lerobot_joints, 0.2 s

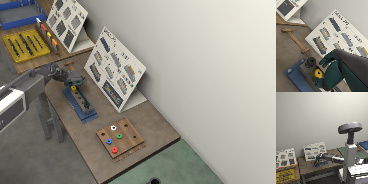R joints -46 77 107 -26 -42 41, 560 468 83, 7 2 -100, 94 33 7, 40, tips 15 18 122, 23 74 123, 6 73 123, -9 31 77, -18 32 68. Torso joints 704. Base. Camera 361 -523 1093, 36 59 -72, 89 -44 9
{"j1.pos": -46.0, "j2.pos": 77.3, "j3.pos": 106.7, "j4.pos": -26.1, "j5.pos": -42.5, "j6.pos": 40.7, "grip.pos": 43, "thumb_x.pos": 15.2, "thumb_y.pos": 18.1, "thumb_z.pos": 122.2, "index_x.pos": 23.4, "index_y.pos": 73.7, "index_z.pos": 123.4, "middle_x.pos": 6.0, "middle_y.pos": 73.0, "middle_z.pos": 123.1, "ring_x.pos": -8.9, "ring_y.pos": 30.9, "ring_z.pos": 77.2, "little_x.pos": -18.2, "little_y.pos": 32.5, "little_z.pos": 68.3, "t1.pos": 704.0, "forward.pos": 0.0, "left.pos": 0.0, "turn_left.pos": 0.0}

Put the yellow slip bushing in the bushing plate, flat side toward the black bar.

{"j1.pos": -46.1, "j2.pos": 77.3, "j3.pos": 104.5, "j4.pos": -26.2, "j5.pos": -42.5, "j6.pos": 40.9, "grip.pos": 40, "thumb_x.pos": 15.2, "thumb_y.pos": 21.9, "thumb_z.pos": 122.1, "index_x.pos": 23.4, "index_y.pos": 73.6, "index_z.pos": 123.4, "middle_x.pos": 6.0, "middle_y.pos": 73.3, "middle_z.pos": 123.1, "ring_x.pos": -8.9, "ring_y.pos": 31.6, "ring_z.pos": 77.6, "little_x.pos": -18.3, "little_y.pos": 32.6, "little_z.pos": 69.2, "t1.pos": 704.0, "forward.pos": 0.0, "left.pos": 0.0, "turn_left.pos": 0.0}
